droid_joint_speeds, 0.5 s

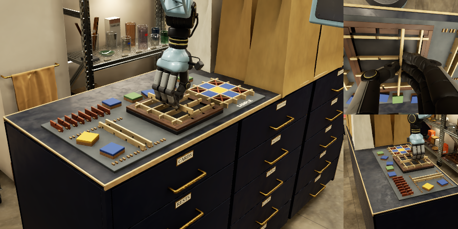R joints -51 88 -57 109 103 63 -147, 637 82 71, 1 10 -100, 7 99 10, 0, tips 0 -13 175, 30 11 177, 0 11 178, -30 10 177. Torso joints 862. Base. Camera -117 997 574, 58 -70 -42, -76 -65 2

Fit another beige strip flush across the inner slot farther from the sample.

[0.01, 0.02, 0.02, -0.02, 0.01, -0.01, -0.06, 1.00, 0.000, 0.000, 0.000, 0.000, 0.000, 0.000, 0.000, 0.000, 0.000, 0.000, 0.000, 0.000, 0.000, 0.000, 0.000, 0.000]
